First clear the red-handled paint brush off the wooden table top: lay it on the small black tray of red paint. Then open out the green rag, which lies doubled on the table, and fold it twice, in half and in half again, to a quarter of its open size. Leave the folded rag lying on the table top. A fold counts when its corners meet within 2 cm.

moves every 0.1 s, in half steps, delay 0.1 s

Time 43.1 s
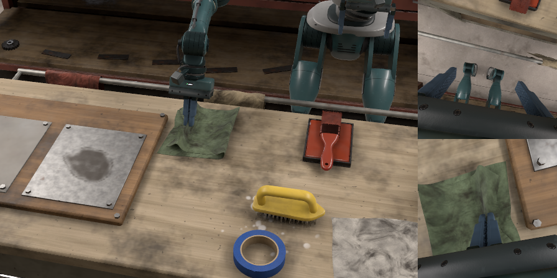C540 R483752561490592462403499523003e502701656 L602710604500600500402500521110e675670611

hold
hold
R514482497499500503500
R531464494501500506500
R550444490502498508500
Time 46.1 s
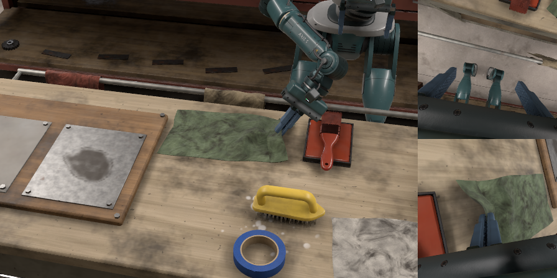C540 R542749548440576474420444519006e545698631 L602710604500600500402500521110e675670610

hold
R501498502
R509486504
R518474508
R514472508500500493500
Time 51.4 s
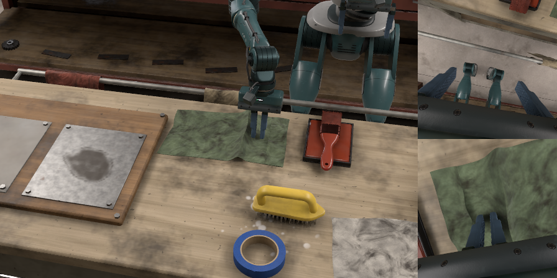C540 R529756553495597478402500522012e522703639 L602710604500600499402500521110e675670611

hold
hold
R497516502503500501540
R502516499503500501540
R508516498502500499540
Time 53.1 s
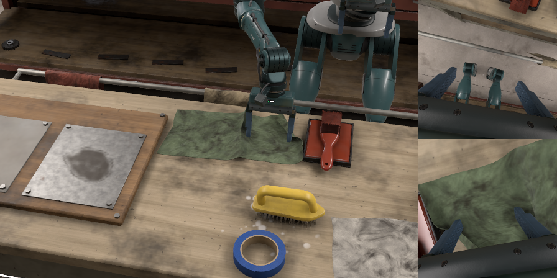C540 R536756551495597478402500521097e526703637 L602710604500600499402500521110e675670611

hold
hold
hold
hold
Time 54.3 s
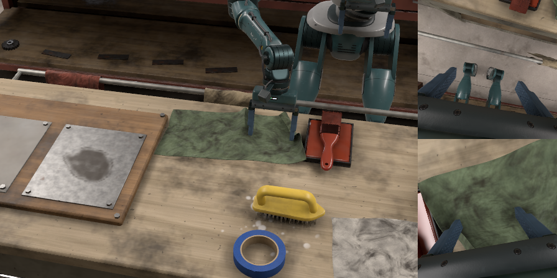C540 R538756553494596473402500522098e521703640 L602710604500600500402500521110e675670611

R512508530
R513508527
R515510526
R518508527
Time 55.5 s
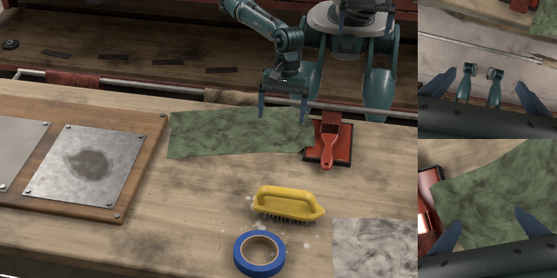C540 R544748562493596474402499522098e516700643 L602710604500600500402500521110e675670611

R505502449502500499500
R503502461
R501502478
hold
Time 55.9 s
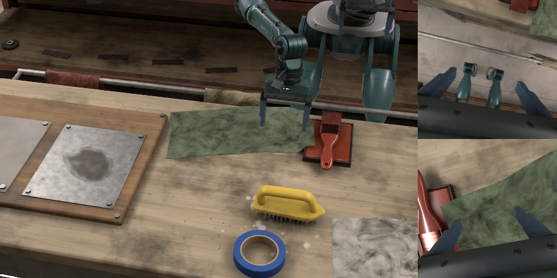C540 R545748552494597476402499522098e527699637 L602710604500600500402500521110e675670611

hold
hold
R496504514503494501469
R494506529504486500500
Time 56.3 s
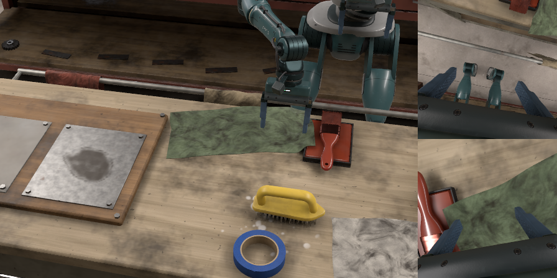C540 R545748551494597475402499521098e528699636 L602710604500600500402500521110e675670611

R492508542506480499500
R492508546506478499500
R493508541506480499500
R495506531505486497500
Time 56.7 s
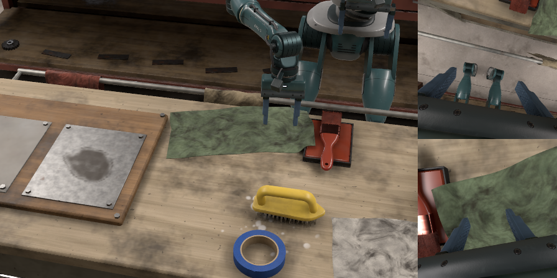C540 R544750559497598479400499507067e520700640 L602710604500600500402500521110e675670611

R498504517503492498500
hold
hold
hold
R500504500
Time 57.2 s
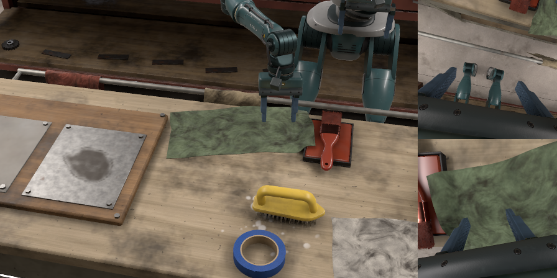C540 R543750562499598480400500502067e516701643 L602710604500600500402500521110e675670611

R500508500
R500510500
R499510498
R499512498
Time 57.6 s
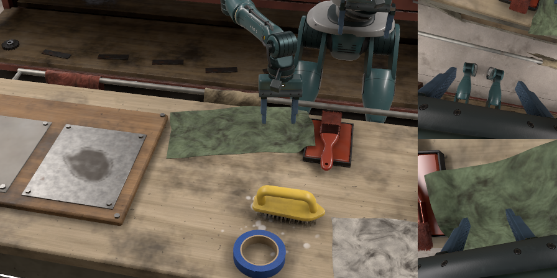C540 R543752562499598480400500502067e516702643 L602710604500600500402500521110e675670611

R502512499
R500512500
R500512500
R500512500
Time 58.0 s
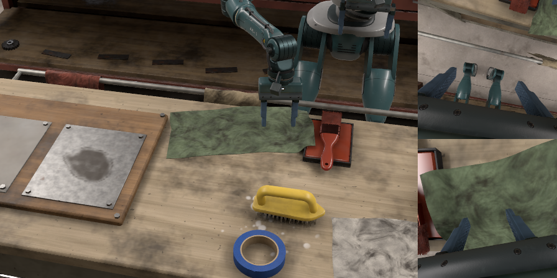C540 R543754562499598480400500502067e517703643 L602710604500600500402500521110e675670611

R500512500
R500510500
R500510500
R500512500
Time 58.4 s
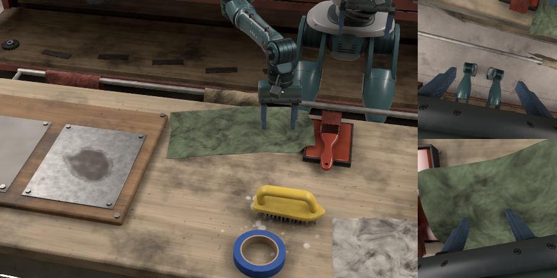C540 R543756562499598480400500502067e517704643 L602710604500600500402500521110e675670611

R500516500e500500500
R500500500
hold
hold
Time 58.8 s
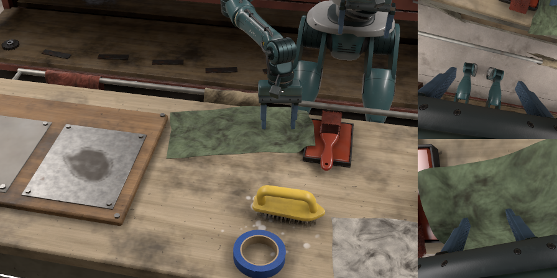C540 R543756562500598480400500502067e516704643 L602710604500600500402500521110e675670611

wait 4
R500502500
R500504500
R500506500
R500508500
hold
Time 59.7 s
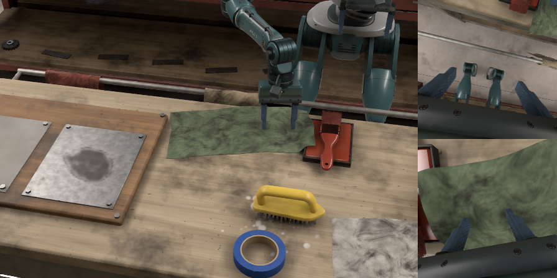C540 R543756562499598480400500502067e517704643 L602710604500600499402500521110e675670611

R498510501
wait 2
R495508496501502502500
R487510489499504503500
R479508484499506503500
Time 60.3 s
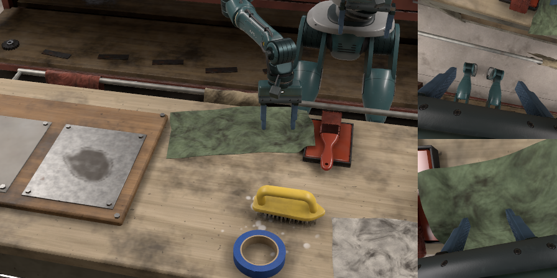C540 R543756562499598480400500503067e517704643 L602710604500600499402500521110e675670611

R476510482499506503500
R475510480501506502500
R476508482501506502500
R476508482499506503500
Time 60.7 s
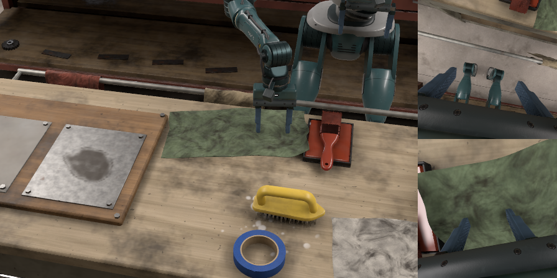C540 R539756558499598480400500507067e519704641 L602710604500600499402500521110e675670611

R473508481499506503500
R476508482499506503500
R478508482499506503500
R483508487
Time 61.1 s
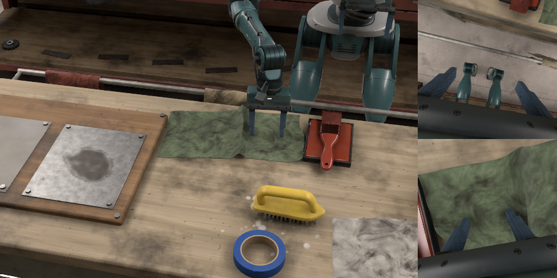C540 R535756554498598479401500511067e522703640 L602710604500600499402500521110e675670611

hold
hold
hold
R497490499
R499478498
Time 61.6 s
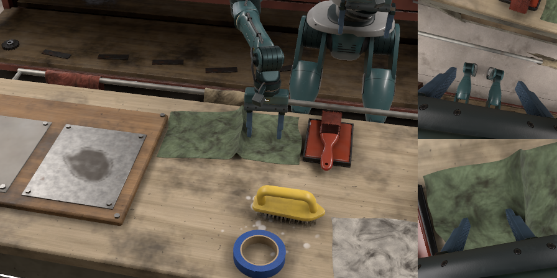C540 R533756553497598479401500512067e523703639 L602710604500600499402500521110e675670611

R510472497
R523476496
R535486494
R543498491502500499500
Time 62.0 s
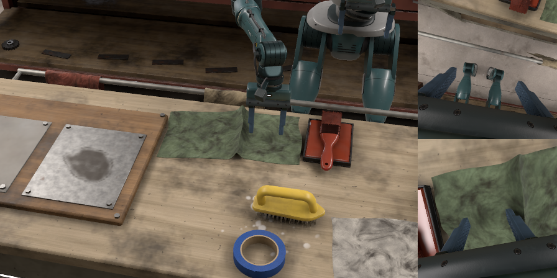C540 R535752553496598479401499512067e525701638 L602710604500600500402500521110e675670611

R543504494
R535504494502500499500
R519502496
hold
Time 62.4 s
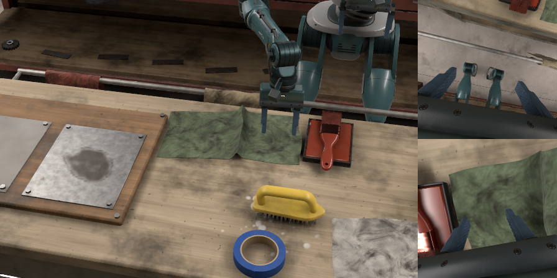C540 R543752551497598480401499512067e530701636 L602710604500600500402500521110e675670611

hold
hold
R503504501
R505508504
R505510504
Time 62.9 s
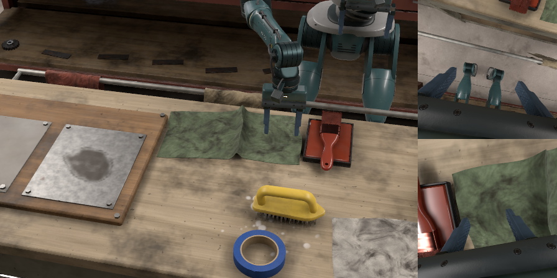C540 R544752551497598480401499512067e531701635 L602710604500600500402500521110e675670611

R503510505
R505510504
R505510504
R504512502501500497500
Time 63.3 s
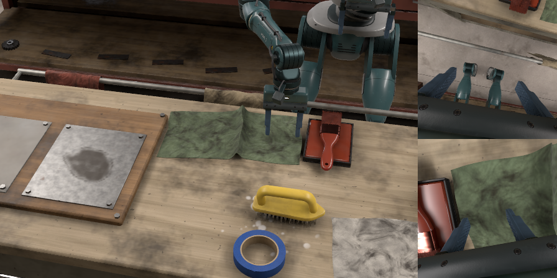C540 R545754552497598480401499512067e529703636 L602710604500600500402500521110e675670611

R501512502
R500512500500500500500
R500512500
R502512499
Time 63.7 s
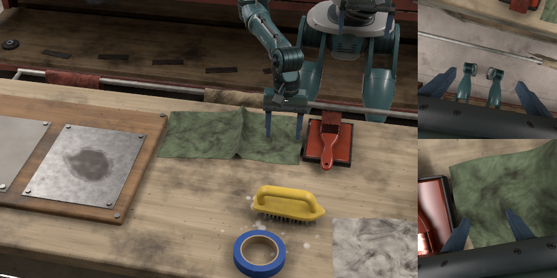C540 R545756552498598480401500512067e529704636 L602710604500600500402500521110e675670611

R500500500
hold
hold
hold
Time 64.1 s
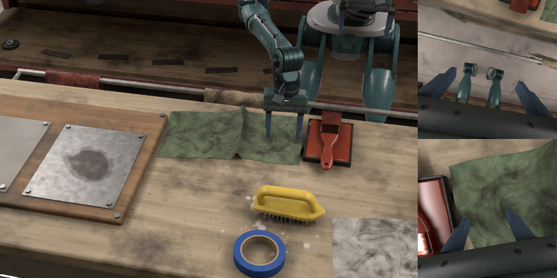C540 R546756552498598480401500512067e529704636 L602710604500600500402500521110e675670611

hold
hold
R500502500
R500504500
R500506500
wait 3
R502506499500500500460
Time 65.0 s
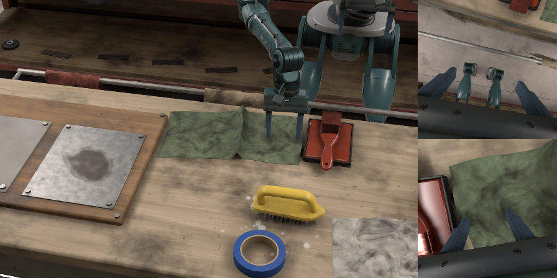C540 R546756552498598480401500512067e529704636 L602710604500600499402500521110e675670611

R502506499500500500490
R500506500501500502490
R498506501501500502490
R498506501501500502490
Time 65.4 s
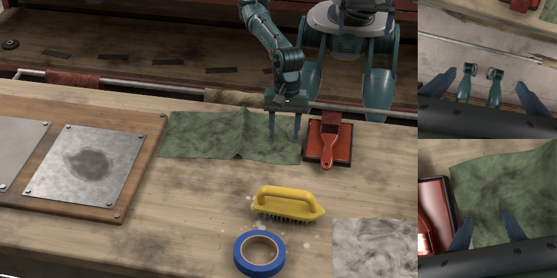C540 R546756552498598480401500512049e529704636 L602710604500600500402500521110e675670611

R497506499501500502490
R497506499501500502490
R496506500500500500490
R496506500500500500490
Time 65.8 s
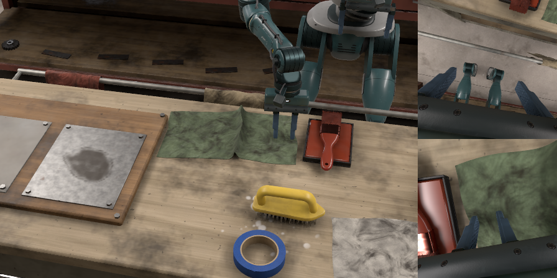C540 R546756552498598480401500512029e529704636 L602710604500600500402500521110e675670611

R497506502501500502490
R498506501501500502490
R498506501501500502492
R497506499502502499493
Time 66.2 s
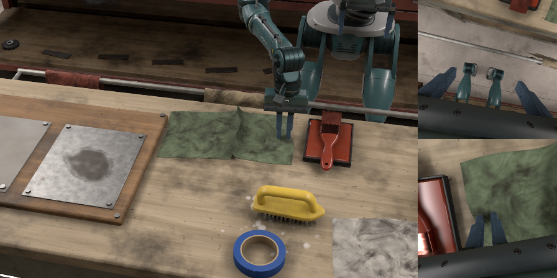C540 R546756552498598480401500512010e529704636 L602710604500600500402500521110e675670611

R497506499500502500500
R496502500494500497495
R491498501487500494500
R485490502480502489500
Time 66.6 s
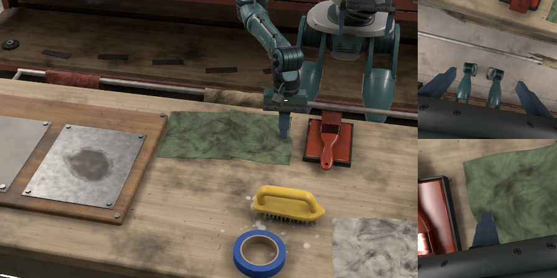C540 R545756552499597477401502512000e528704637 L602710604500600500402500521110e675670611

R482482501473504485500
R480478502468504484500
R480476502467504482500
R479478503467504482500
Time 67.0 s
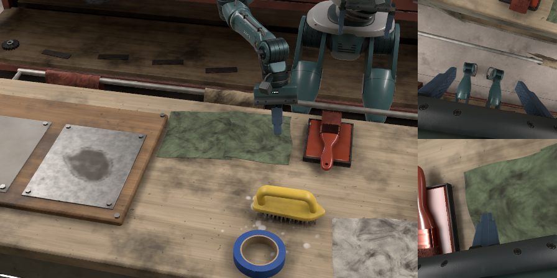C540 R542753553508591458402514513000e514707645 L602710604500600500402500521110e675670611

R476480502468504481500
R467482503474504478500
R454482503480504472500
R436486504487502469500
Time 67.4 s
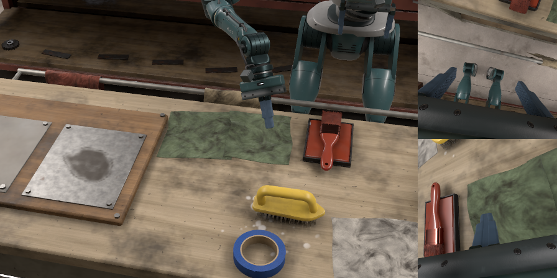C540 R536748553518578440406531512000e503711656 L602710604500600500402500521110e675670611

R423492507493500467500e473512538
R422496508497500470500
R426498508498500473500
R435502507499500482500
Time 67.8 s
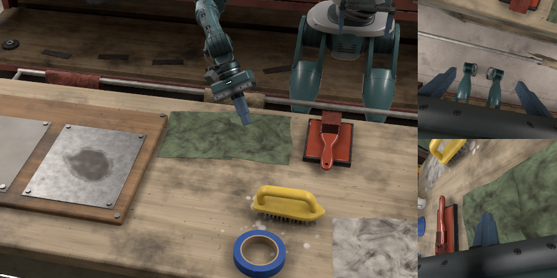C540 R520746555535569436415552510000e497714664 L602710604500600500402500521110e675670610

R443504505499500494500
R446506506
R446508506
R446508506
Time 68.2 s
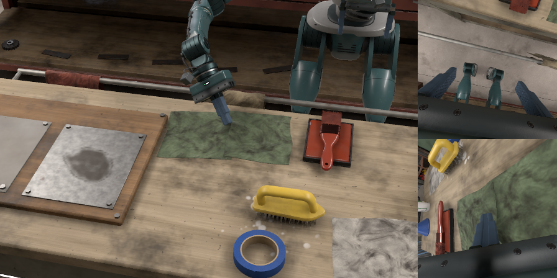C540 R508747556538566436418557509000e497716665 L602710604500600500402500521110e675670610

R448508506
R447508505
R447508505
R454506503
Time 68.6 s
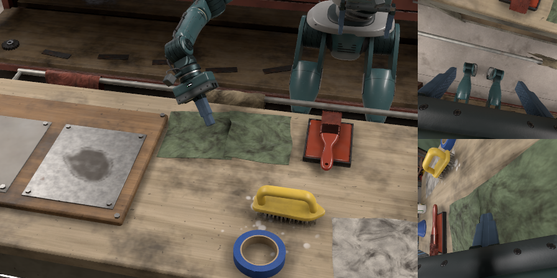C540 R497749557538566436418557509000e497716664 L602710604500600500402500521110e675670610

R464504505
R480502502
R493502500
hold
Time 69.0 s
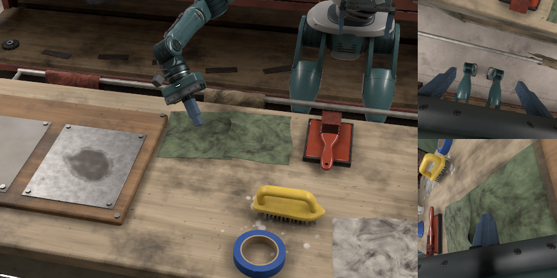C540 R491749558538566436418557509000e499715662 L602710604500600500402500521110e675670610

R500500500
R502498499503500501540
R508496498506498503540
R520492495512494505540
R533488493520490507540
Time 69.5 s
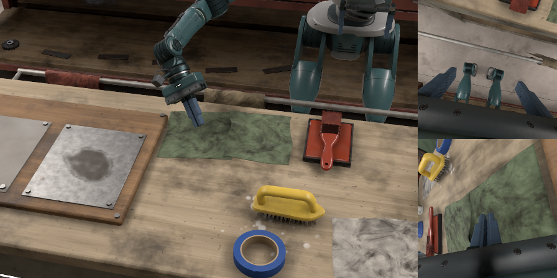C540 R491749557538568437418556510008e499714661 L602710604500600500402500521110e675670611

R542482490527486507540
R548482491529486511540
R548484491529486511534
R552486494527488515500
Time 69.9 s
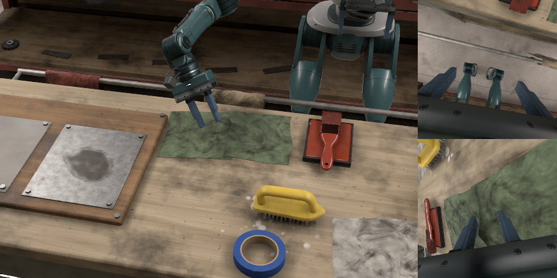C540 R499746556539579453414549512044e507707650 L602710604500600500402500521110e675670610

R563486494523490519500
R570494497518494527500
R577500497513498531500e488498507
R582504499513498534500
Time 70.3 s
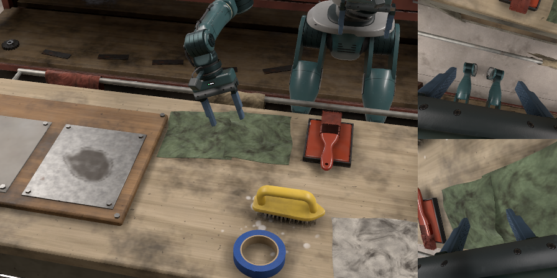C540 R511744554530591470407535512069e517701643 L602710604500600500402500521110e675670611

R585502500511498535500
R576502500510498533500
R563506501510500529500
R551514496506500519500
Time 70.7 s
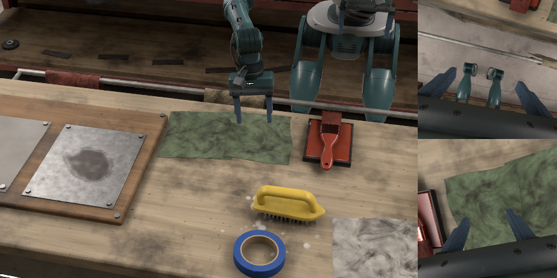C540 R528744554506597478401509513069e519699641 L602710604500600500402500521110e675670610

R544524496
R534532495
R525532495
R517522497
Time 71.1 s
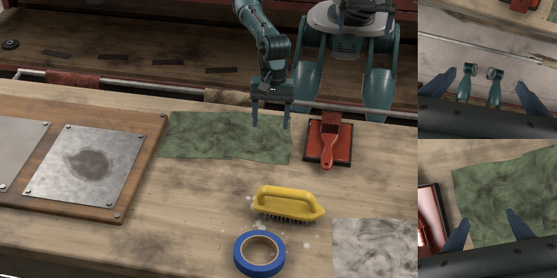C540 R537749554497598480401500513069e525700638 L602710604500600500402500521110e675670610

R506510499
hold
hold
hold
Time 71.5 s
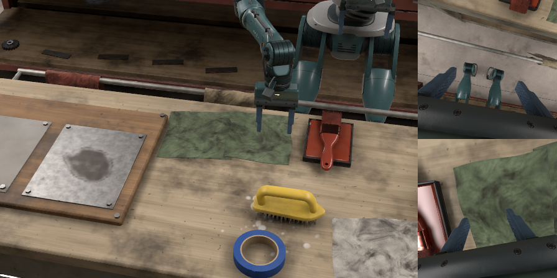C540 R540752553498598480401500513069e526702637 L602710604500600500402500521110e675670610

R498502501
R498506501
R498510501
R497512499500498500500
R496512500
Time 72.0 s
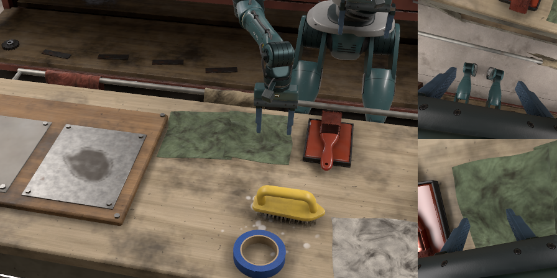C540 R539753553498598480401500513069e526702638 L602710604500600500402500521110e675670610

R498512501
R498510501
R500510500
R500510500
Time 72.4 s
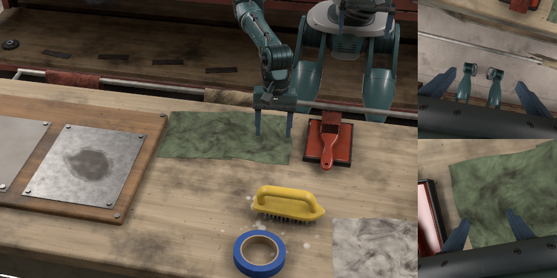C540 R539755553498598480401500512069e525703638 L602710604500600500402500521110e675670610

R500512500
R500512500
R500500500
hold
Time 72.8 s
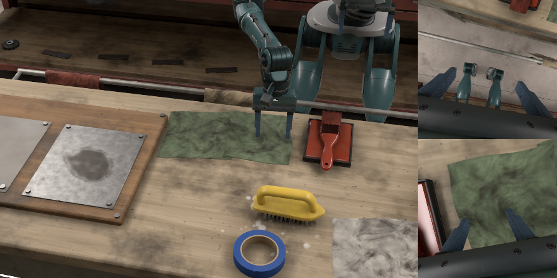C540 R539756553498598480401501512068e525704638 L602710604500600499402500521110e675670610

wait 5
R500504500
R500506500
R500508500
R500508500500500500500
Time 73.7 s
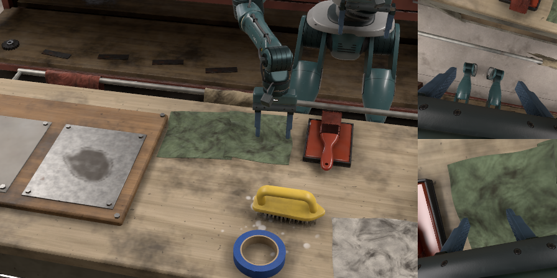C540 R539756553498598480401500512068e525704638 L602710604500600499402500521110e675670610

hold
hold
R500510500
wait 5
R502510499500500500490
R503510501500500500490
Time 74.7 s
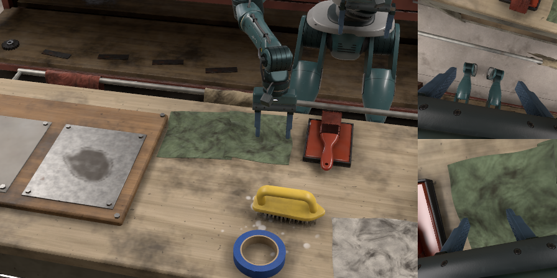C540 R539756553498598480401501512068e525704638 L602710604500600499402500521110e675670610

R500510500502500499490
R497510502502500499490
R498510501502500499490
R500510500500500500490
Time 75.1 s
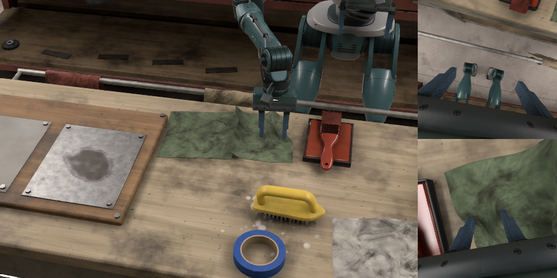C540 R539756553499598480401501512046e525704638 L602710604500600499402500521110e675670610

R500510500500500500490
R498510501500500500490
R497510502502500499490
R498510501503500501490
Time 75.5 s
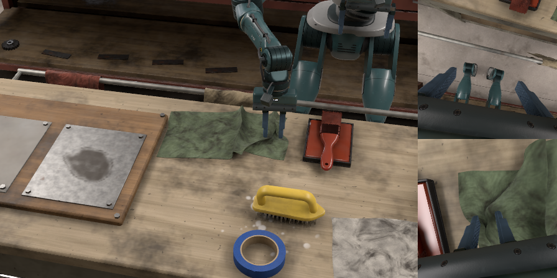C540 R539756553499598479401501512027e525704638 L602710604500600499402500521110e675670610

R498510501503500501490
R498510501501500502490
R498510501500500500492
R498510501502500499495
